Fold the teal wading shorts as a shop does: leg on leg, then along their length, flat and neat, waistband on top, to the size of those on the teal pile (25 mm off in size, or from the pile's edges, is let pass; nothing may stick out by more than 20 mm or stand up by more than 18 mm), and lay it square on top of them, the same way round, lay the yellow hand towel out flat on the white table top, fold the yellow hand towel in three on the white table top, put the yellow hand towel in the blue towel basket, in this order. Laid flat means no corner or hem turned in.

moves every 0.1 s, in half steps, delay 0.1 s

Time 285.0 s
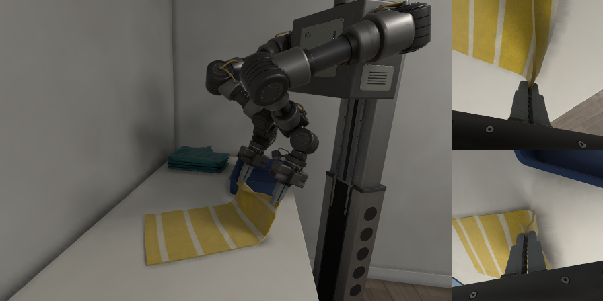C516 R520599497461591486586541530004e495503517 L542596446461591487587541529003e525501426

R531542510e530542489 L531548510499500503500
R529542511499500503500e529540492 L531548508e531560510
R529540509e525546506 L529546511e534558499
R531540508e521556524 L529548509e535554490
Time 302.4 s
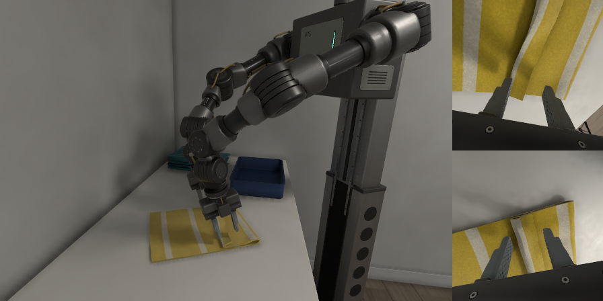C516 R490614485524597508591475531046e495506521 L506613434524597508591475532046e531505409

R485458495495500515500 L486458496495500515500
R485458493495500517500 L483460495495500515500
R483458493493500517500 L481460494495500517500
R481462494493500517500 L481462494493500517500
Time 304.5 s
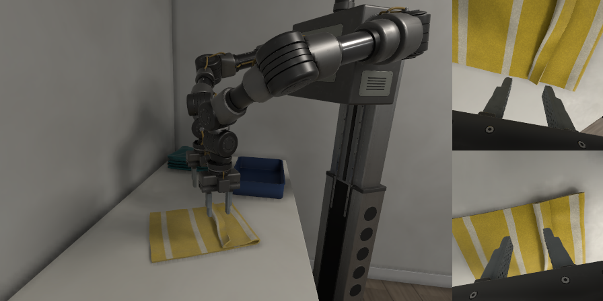C516 R482597482500600500595500532046e484494533 L499597432500600500595500533046e531492394

Re493510505 Le499510492
Re494510506 L500498500e499510492
Re494512506 Le499510492
Re494512506 Le499512492
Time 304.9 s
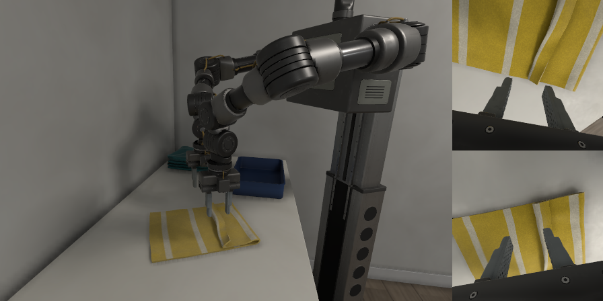C516 R482597482500600500595500533046e482496534 L499597432500600500595500533046e531494392

Re494512506 Le499512492
Re494512506 Le499512492
Re494514506 Le501514491
Re494514506 Le501514491
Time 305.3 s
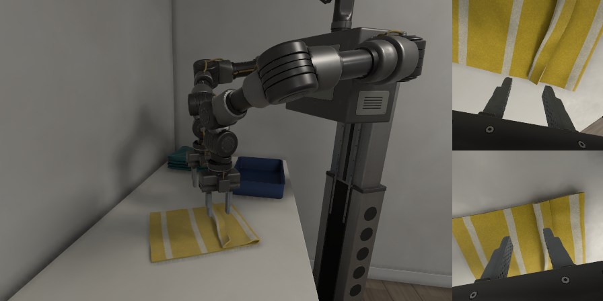C516 R482597482500600500595500532046e481498535 L499597432500600500595500532046e531497390

Re496514506 Le501516491
Re496516506 Le502514493
Re496516506 Le502514495
Re498516505 Le500514494
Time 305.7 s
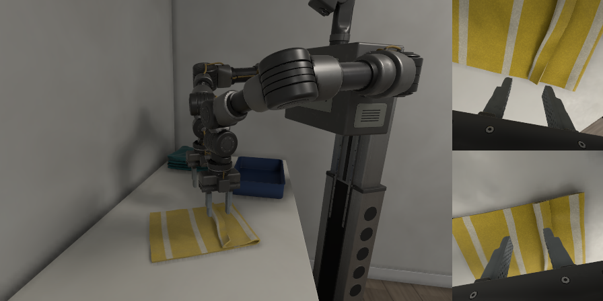C516 R483597482500600500595500533046e480501537 L499597432500600500595500533046e532500389

Re498514505 Le502516495
Re498514505 Le502516495
Re499514504 Le503514497
Re499514504 Le503514497
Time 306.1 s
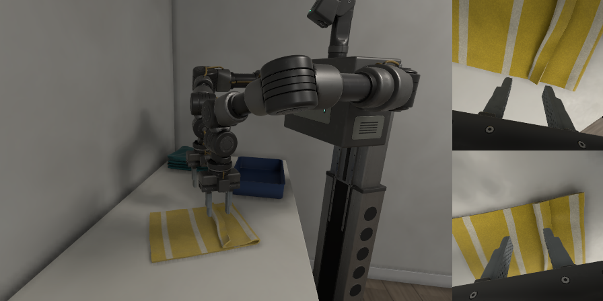C516 R482597482500600500595500532046e479504538 L499597432500600500595500533046e532503387

Re499516504 Le505512496
Re499516504 Le505514496
Re501514504 Le504514499
Re501512504 Le504516499
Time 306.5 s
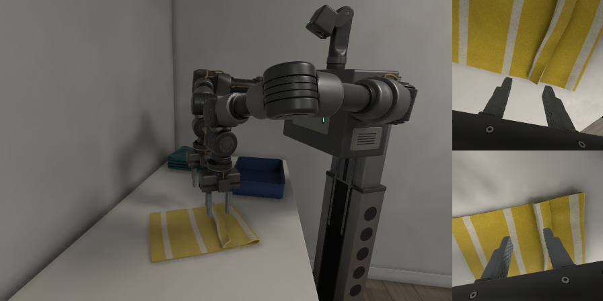C516 R483597482500600500595500533046e479507539 L499597432500600500595500533046e533505387

Re501512504 Le504514499
Re501512504 Le504512499
Re503512503 Le504510501
Re503514503 Le506514500
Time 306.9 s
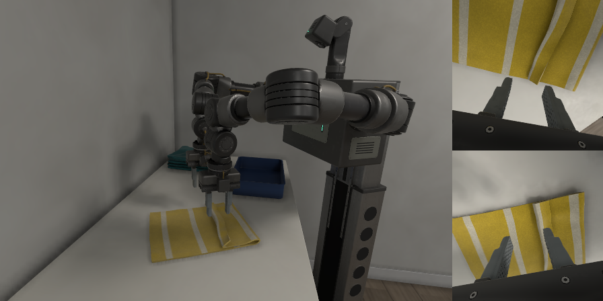C516 R482596482500600500595500532046e480509540 L499597432500600500595500533046e534508386

R500502500e503514503 L500502500e506516500
Re503512503 Le506512500
Re503510501 Le504508501
Re503508501 Le504508501
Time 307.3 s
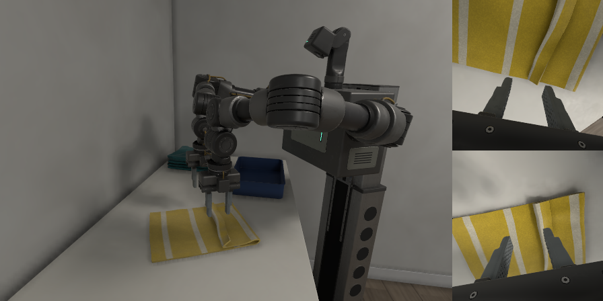C516 R482597482500600500595500533046e480512540 L499597432500600500595500532046e535510386

hold
Re503506501 Le502506499
hold
hold
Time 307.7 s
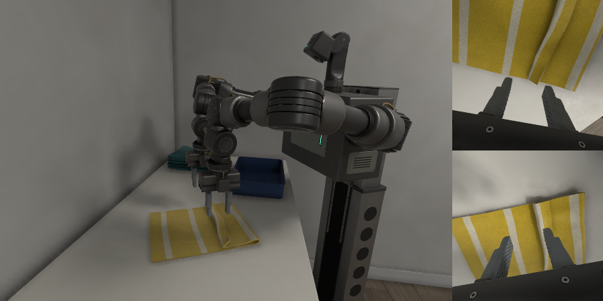C516 R482597482500600500595500532046e481513541 L499597432500600500595500533046e536511386

hold
hold
R503502501500500500524 L501504502500500500524
R505506502 L504508501
R508512504e501496502 L508512499e504496499
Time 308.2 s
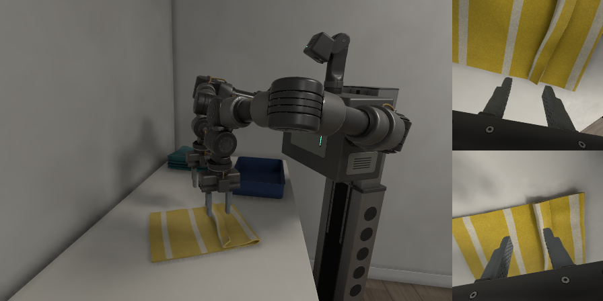C516 R483597482500600500595500533046e481514541 L499597432500600500595500533046e536512386

R511522507e503492501 L512520498e504490499
R514528510e503490501 L516526497e504488499
R517536511e500496500 L518536496e502496499
R517540511e498508501 L518540496e501508496
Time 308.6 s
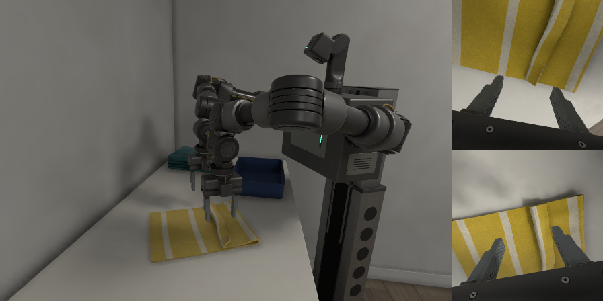C516 R485601483500600500595500532070e481513541 L501601431500600500595500533070e536511386

R517544511 L516544497
R514544510 L514544497
R511546507 L512546498
R508546506 L508546499
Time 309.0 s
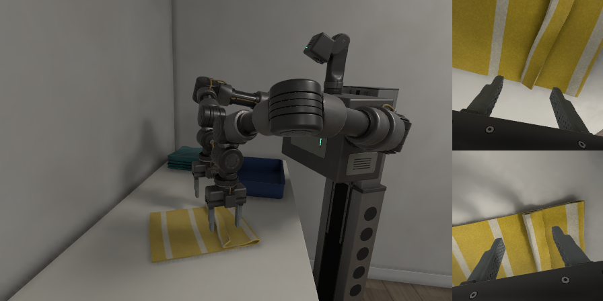C516 R488609485500600500595500532070e480516541 L504609431500600500595500532070e536514385

R506542504 L506542498
R505538502 L504538499
R504530501 L502530499
R503520501 L500520500
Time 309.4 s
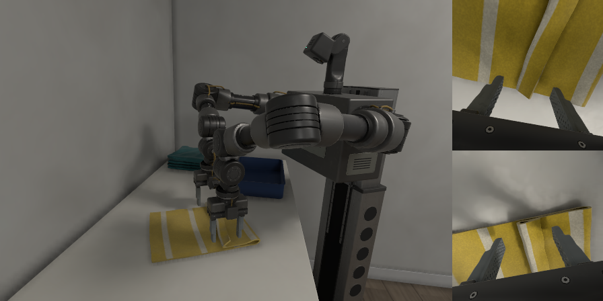C516 R489616486500600500595500532070e479522540 L505616430500600500595500533070e535520385

R501510502 L500510500
hold
hold
hold
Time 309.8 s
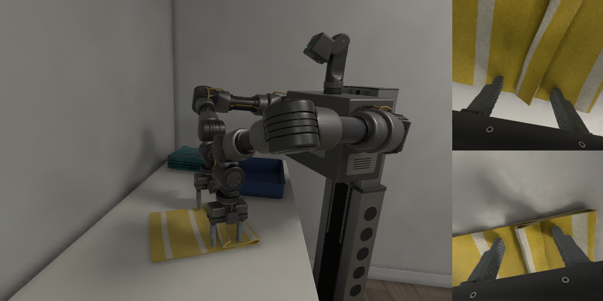C516 R489620486500600500595500533070e479524540 L505620430500600500595500532070e534522385

R495500498 L497500499
R490500495 L490500497
R483500493 L483500495
R476500492 L476500492
R471500491 L471500491
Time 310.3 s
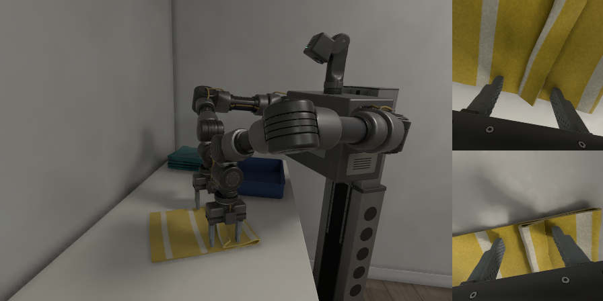C516 R487620485500600500595500533070e479524540 L504620430500600500595500533070e534522385

R466500489 L468498488
R466500489 L466498489
R464500487e504496486 L466498489
R464498487e503494490 L467500490
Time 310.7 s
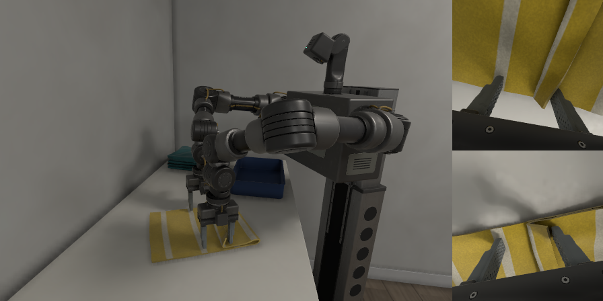C516 R482620484500600500595500532070e480525538 L498620428500600500595500533070e533522387

R464498487e503494490 L466500489
R466500489 L466500489
R464498487 L466496489
R464498489 L466498489
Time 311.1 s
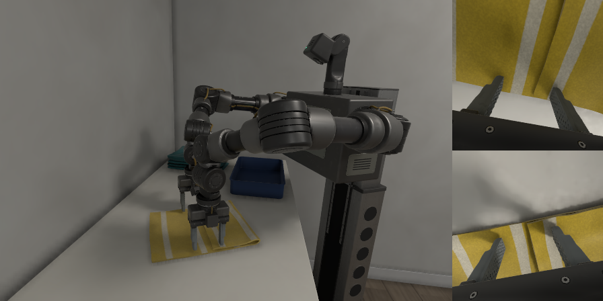C516 R474620481500600500595500532070e480524536 L491620425500600500595500532070e532523389

R464496489 L466496489
R466492489 L467494490
R468488488 L468490492
R472482487 L468482494
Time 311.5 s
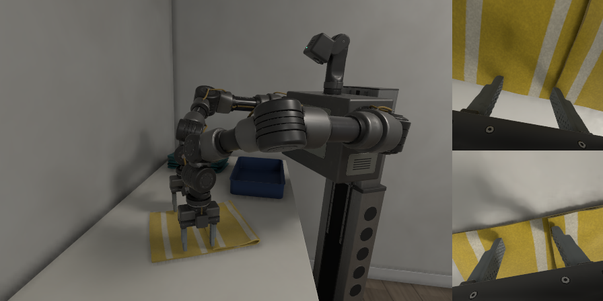C516 R467619479500600500595499533070e481524533 L484619423500600500595500532070e530523392

R473478488 L470476494
R474474488 L471474495
R475474490 L473474495
R477474489 L475474496
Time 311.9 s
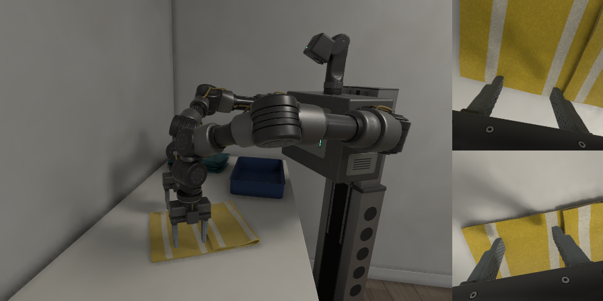C516 R462615476500600500595500532070e483522529 L478615422500600500595500532070e528521396

R478474491 L475474496
R480474490 L478474497
R484476491 L482476496
R489480493 L489480498
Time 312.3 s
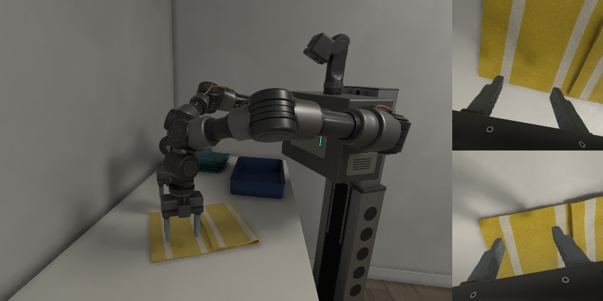C516 R457610474500600500595500532070e484520526 L473610421500600500595500532070e527519400

R492486496 L491486499
R496492499 L496492499
hold
R500500500
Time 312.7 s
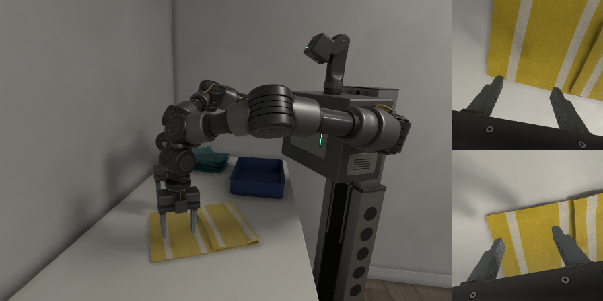C516 R455607473500600500595500532070e485519524 L471607421500600500595500532070e527517402

hold
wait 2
R493502498500500500476 L492502501500500500476
R485504495 L483504500
R474508492 L471508497
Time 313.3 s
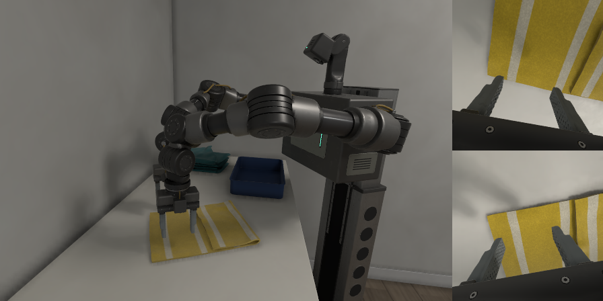C516 R455607473500600500595500533070e485519524 L471607421500600500595500533063e526517402

R467512490 L466512495
R468518488 L466518495
R473520488 L471522497
R478524493 L476524498
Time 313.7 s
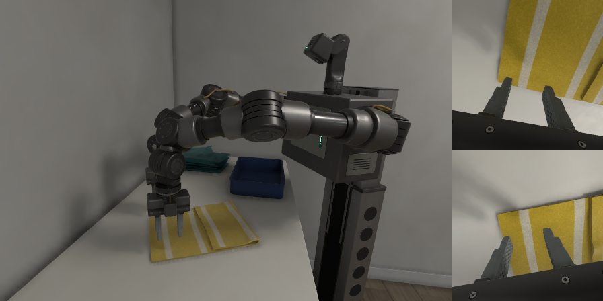C516 R449610471501600500595499532046e488523517 L464610420500600500595500532046e523521409

R481526494 L482528496
R485534495 L484534497
R488536496 L487536498
R492532496 L493532498
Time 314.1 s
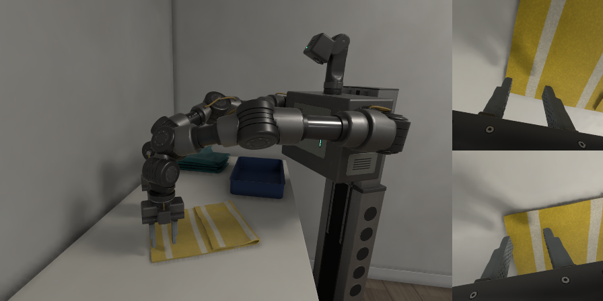C516 R445616470501600500595499532046e491529511 L461616419500600500595500532046e521527415

R495524498 L496524499
R498514501
L500504500
hold
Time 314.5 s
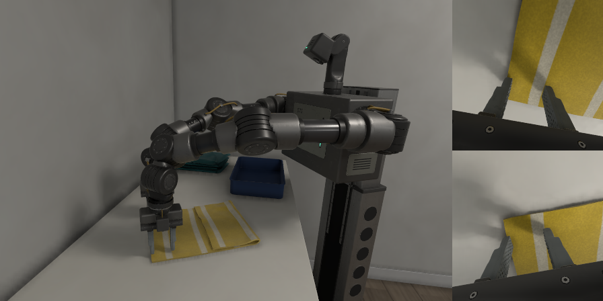C516 R444620470501600500595499533046e492534508 L460620419500600500595500532046e520531417

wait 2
R500502500 L500502500
R500506500 L500506500
R500508500 L501508502
R502508499 L500508500
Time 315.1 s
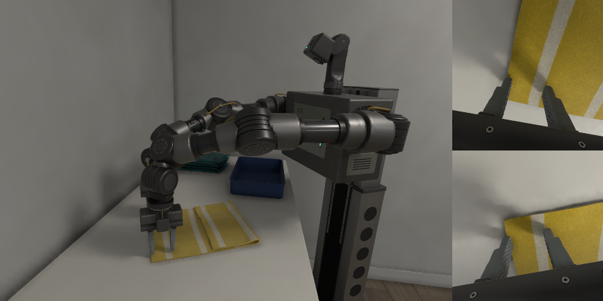C516 R444621470500600500595500532046e492535509 L460621419500600500595500533046e520532417

R502508499 L500508500
R500508500 L500508500
hold
hold
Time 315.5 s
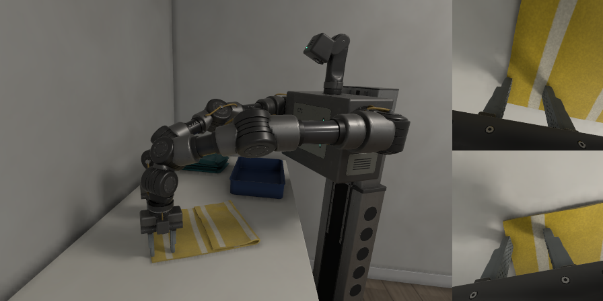C516 R444622470500600500595500532046e492536508 L460622419500600500595500533046e520533418

R505504502500500500490 L505504502500500500490
R510504503 L510504503
hold
hold
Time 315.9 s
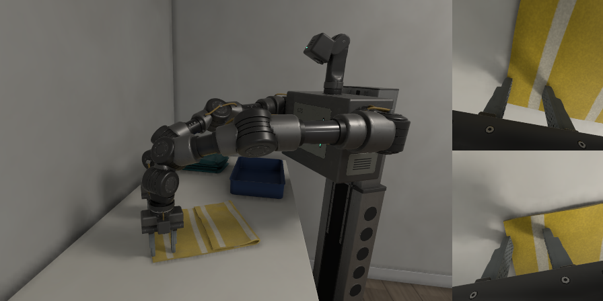C516 R445622470500600500595500532038e491535510 L461622420500600500595500532039e520532416

hold
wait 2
R505504502500500500490 L505504502500500500490
R510504503 L510504503
R510504503 L510504503
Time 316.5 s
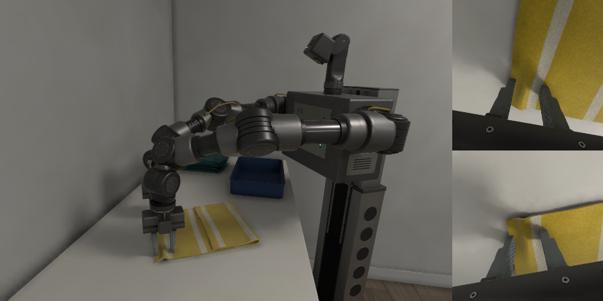C516 R446622470500600500595500532036e491535510 L461622420500600500595500533036e521532415

R504504501500500500497
L502504499500500500497
hold
hold
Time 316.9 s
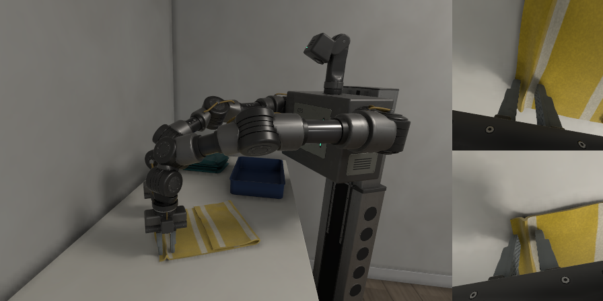C516 R447622470500600500595500532024e490534512 L462622420500600500595500532023e521531413

hold
hold
R505504502500500500490 L504504501499500498490
R510504503 L510504503
R510504503 L508502504500500500500
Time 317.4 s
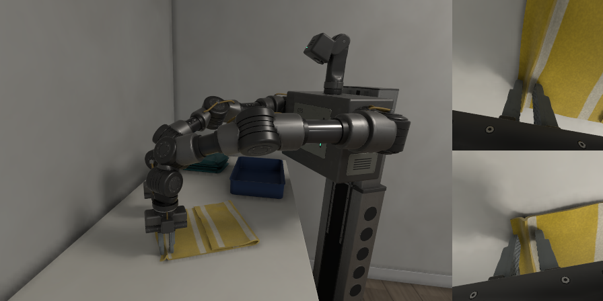C516 R447622470500600500595500532023e490533513 L463622420500600500595500532013e521531413

R505504502
hold
hold
hold
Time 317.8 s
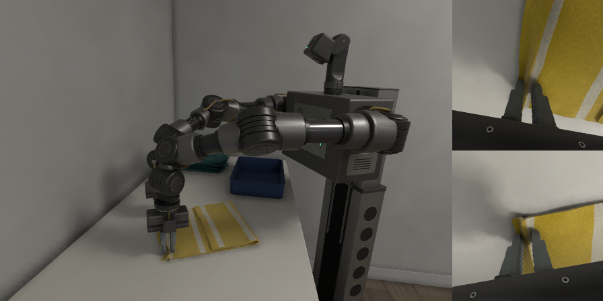C516 R448622471499600500595501532014e489533515 L464622421500600500595500532013e522530412

hold
R505504502500500500493 L504504501500500500493
R508504504500500500493 L507504502500500500493
R507504502500500500493 L507504502500500500493
R503504501501500497494
hold
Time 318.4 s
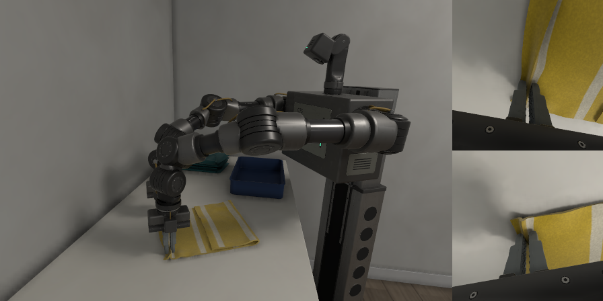C516 R449622471499600500595501532006e488532516 L464622421499600500595501532006e522530410

R502504499
R502504499500500500500
R502504499500500500490 L502504499499500498490
hold
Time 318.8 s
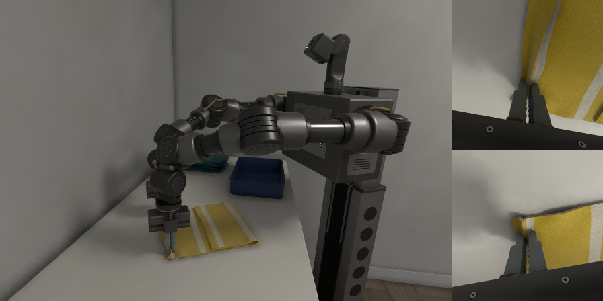C516 R449622471500600500595500532005e488532515 L464622421499600500595501532005e522530410

hold
R501498502 L501496497
R503490501 L501490497
R503478501 L502478499
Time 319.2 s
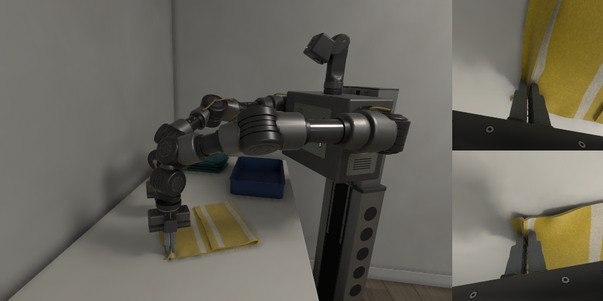C516 R449622471500600500595500532004e488532515 L465622421500600500595500532004e522529411

R504468501 L505468502
R508458504 L508458504
R512454504e492458520 L512454504
R515456505e492456524 L516454503
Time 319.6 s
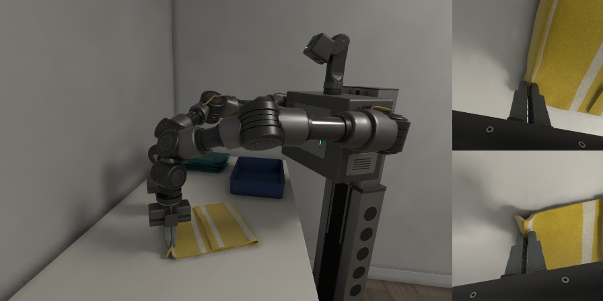C516 R450617471500600500595500532004e487528517 L465617421500600500595500532004e523525409

R519458506499500503500 L519458506501500502500
R524460507 L526462508499500504500
R526462508499500504500 L531462508
R531466510499500504500 L536466511499500504500
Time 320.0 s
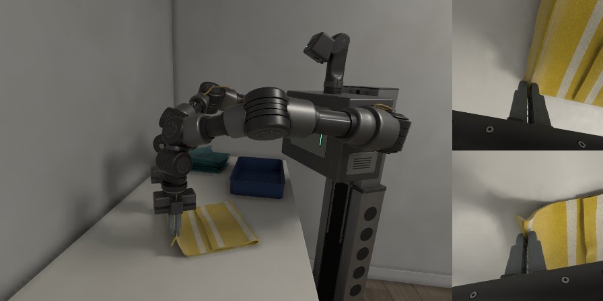C516 R453608473499600499595502532004e485520523 L469608422498600500595502532004e525518404

R536470511498500505500 L536468513498500505500
R536474513498500505500 L538474512498500505500
R538478512498500505500 L540478511498500505500
R541482513498500507500 L543484514498500507500
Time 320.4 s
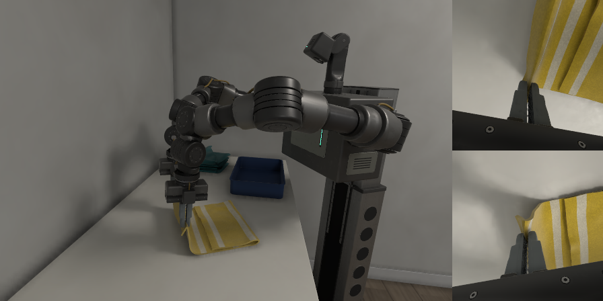C516 R459603474495600498595505532004e483514531 L475603424495600498595505532004e530512397

R541484513498500507500 L545486514498500507500
R543486513498500507500e500472525 L545486514498500507500
R543490514496500508500e505464520 L545490514498500507500
R543494514498500507500e505470515 L546494516498500507500
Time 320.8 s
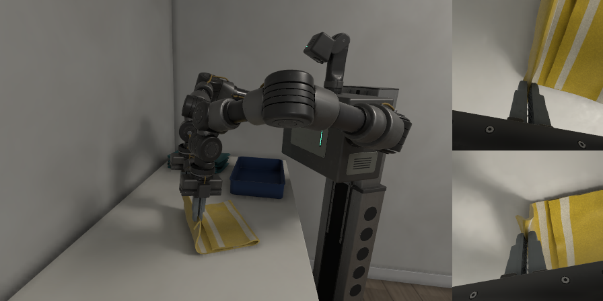C516 R467599477491600497594510532004e483510536 L483599427491600497594510532004e534509391

R544498516498500505500e501484515 L546498516498500507500
R543504513498500505500 L545504514498500505500
R543510514498500505500 L543508514498500505500
R543514513498500507500 L543514514498500505500
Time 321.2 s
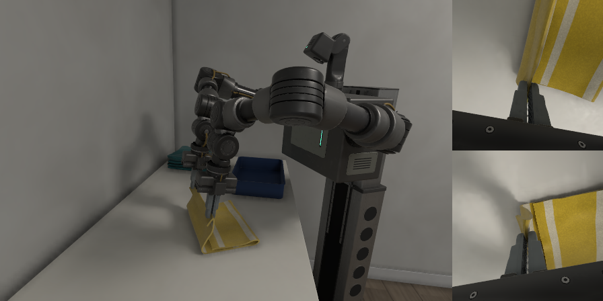C516 R476598480486599495594515532004e483506539 L494598430485599495594515532004e536508387

R541516513 L543516514498500505500
R540520511498500505500 L543520513498500505500
R538524512498500505500 L541524513498500505500
R536526513498500505500 L539528514498500505500
